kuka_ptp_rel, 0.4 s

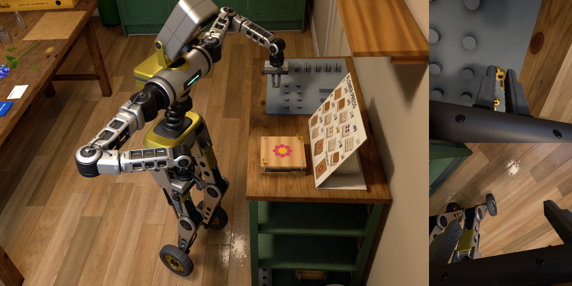R joints 90 89 -98 131 -95 84 -137, 300 -340 124, 0 0 -100, 0 -100 0, 110. L joints 86 112 -102 120 83 -76 -58, 235 481 87, 0 0 -100, -92 -39 0, 13. Torso joints 463. Base. Camera 970 -1070 1253, -44 60 -67, 84 53 -8

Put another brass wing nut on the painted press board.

R: PTP_REL {A1 0.00, A2 0.05, A3 0.00, A4 0.05, A5 -0.01, A6 -0.01, A7 0.00}
L: PTP_REL {A1 -0.77, A2 -13.86, A3 2.30, A4 4.91, A5 -1.44, A6 -1.94, A7 58.44}
L: GRIP(0.0)
